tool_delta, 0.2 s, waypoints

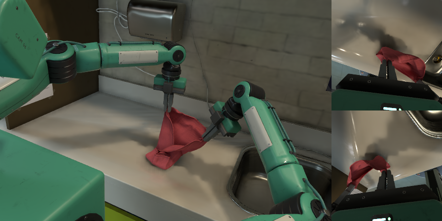R 178 448 782, -45 86 23, 34 40 -85, 3. L 41 407 903, -1 100 0, 98 0 -21, 4. Camera 606, 4 42 91, 100 -8 0

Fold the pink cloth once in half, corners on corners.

R482499474481502464501 L486473487500499525501
